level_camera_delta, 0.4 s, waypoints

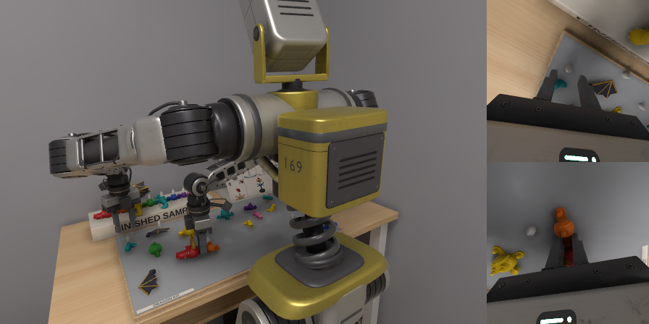R -147 483 748, 0 100 0, 34 0 -94, 16. L -418 448 839, 0 100 -1, 70 1 71, 38. Base. Camera 516, -1 27 96, 100 4 0

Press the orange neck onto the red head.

R500503500500500500484 L501509501 B500500500
